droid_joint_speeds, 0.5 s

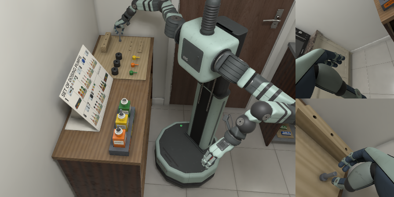R joints 96 121 73 63 41 -9 -98, 129 -778 86, 0 0 -100, 70 -72 0, 23, tips 13 21 105, 19 57 106, 5 57 105, -8 34 55. L joints 128 112 76 132 80 7 -74, 340 417 193, 1 0 -100, -100 6 -1, 81, tips 13 10 103, 18 -89 104, 3 -89 105, -11 -90 102. Torso joints 776. Base. Camera 831 685 1067, -38 -57 -73, -84 55 0

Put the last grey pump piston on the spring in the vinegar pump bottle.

[0.14, -0.04, -0.26, -0.08, -0.14, -0.03, 0.00, 0.71, 0.000, 0.000, 0.000, 0.000, 0.000, 0.000, 0.000, 0.000, 0.000, 0.000, 0.000, 0.000, 0.00, 0.00, 0.00, 0.00, 0.00, 0.00, 0.00, 0.00, 0.000, 0.000, 0.000, 0.000, 0.000, 0.000, 0.000, 0.000, 0.000, 0.000, 0.000, 0.000, 0.000, 0.000, 0.000, 0.000]
